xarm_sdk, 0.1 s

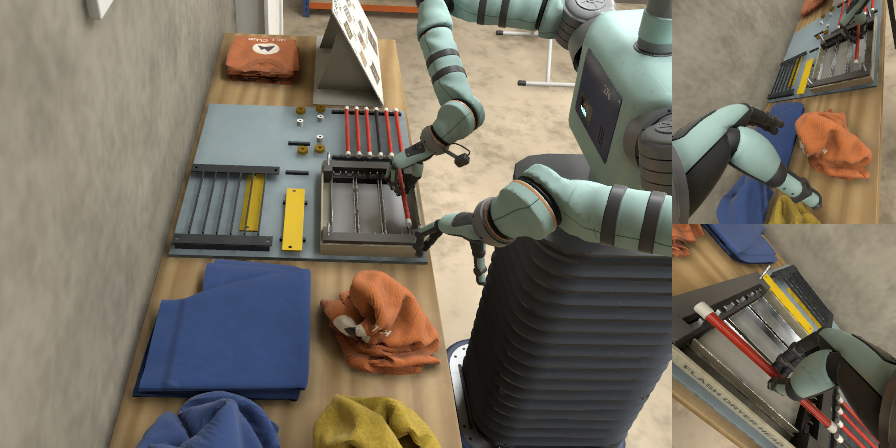R 407 -80 73, 0 0 -100, 100 0 0, 5, tips 12 31 104, 20 48 106, 6 49 105. L 392 334 260, 0 0 -100, -77 64 0, 81, tips 13 10 103, 18 -89 104, 3 -90 105. Base. Camera 600 1023 927, -4 -75 -66, -100 1 5
right.set_servo_cartesian([406.5, -79.6, 72.9, -179.7, 0.1, 90.1])
right.set_gripper_position(55)
right.move_thumb(12.2, 31.0, 104.4)
right.move_index(19.6, 48.5, 105.6)
right.move_middle(5.8, 49.1, 105.1)
left.set_servo_cartesian([392.4, 334.1, 260.2, 179.9, -0.1, -130.1])
left.set_gripper_position(850)
left.move_thumb(12.7, 10.4, 103.3)
left.move_index(17.8, -89.1, 104.3)
left.move_middle(3.4, -89.5, 105.2)
base.move(0.0, 0.0, 0.0)

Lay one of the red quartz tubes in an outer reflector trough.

right.set_servo_cartesian([405.5, -76.6, 65.7, -179.9, -0.1, 90.1])
right.set_gripper_position(0)
right.move_thumb(13.5, 41.8, 100.6)
right.move_index(18.5, 42.0, 103.5)
right.move_middle(5.4, 44.1, 103.0)
left.set_servo_cartesian([392.5, 333.0, 260.7, 179.8, 0.0, -130.1])
base.move(-0.1, 0.0, 0.0)
